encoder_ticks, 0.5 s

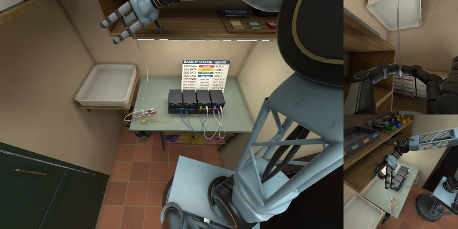R joints -45 12 -10 92 -117 -47 9, 570 599 672, 10 86 -51, -99 11 -1, 3, tips 0 -15 157, 30 126 156, 0 11 159, -30 126 155. Torso joints 599. Base. Camera 10 226 897, 53 15 -83, 28 -96 0
1535,2180,1936,3096,718,1508,2153,3,0,-15,157,30,126,156,0,11,159,-30,126,155,599,0,0,2048

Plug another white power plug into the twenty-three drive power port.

1535,2179,1937,3099,721,1510,2149,0,0,1,146,30,126,156,0,-14,141,-30,126,155,599,0,0,2048
